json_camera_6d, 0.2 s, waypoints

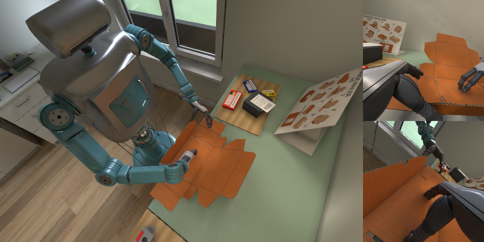R 34 221 886, 11 47 87, 54 -77 34, 96, tips 15 -13 122, 21 106 124, 4 107 125. L 106 21 961, -10 99 8, -91 -13 39, 96, tips 14 10 123, 21 -106 124, 4 -106 126. Base. Camera 1638, -15 -53 -84
{"right": {"position": [0.034, 0.221, 0.886], "rotation": [-0.831, -0.438, 0.343, 0.545, -0.765, 0.343], "gripper": 0.096, "thumb": [0.015, -0.013, 0.122], "index": [0.021, 0.106, 0.124], "middle": [0.004, 0.107, 0.125]}, "left": {"position": [0.106, 0.021, 0.961], "rotation": [-0.400, 0.035, -0.916, -0.911, -0.126, 0.393], "gripper": 0.096, "thumb": [0.014, 0.010, 0.123], "index": [0.021, -0.106, 0.124], "middle": [0.004, -0.106, 0.126]}, "base": [0.000, 0.000, 0.000]}

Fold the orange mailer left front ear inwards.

{"right": {"position": [0.033, 0.227, 0.898], "rotation": [-0.835, -0.444, 0.325, 0.542, -0.764, 0.351], "gripper": 0.089, "thumb": [0.013, -0.006, 0.124], "index": [0.021, 0.105, 0.124], "middle": [0.004, 0.100, 0.127]}, "left": {"position": [0.128, 0.031, 0.948], "rotation": [-0.409, 0.046, -0.911, -0.907, -0.131, 0.401], "gripper": 0.096, "thumb": [0.015, 0.012, 0.123], "index": [0.021, -0.106, 0.124], "middle": [0.004, -0.106, 0.126]}, "base": [0.000, 0.001, 0.000]}
